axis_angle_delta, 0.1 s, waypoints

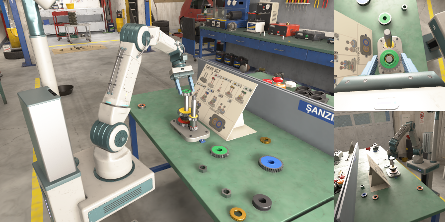R 519 66 207, -14 -55 -82, -97 25 0, 60. Base. Camera -276 -767 644, 56 70 -43, 77 -63 -2

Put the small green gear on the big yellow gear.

position: 0.0 0.0 -3.7; gripper: 4.8
base: 0.0 0.0 0.0
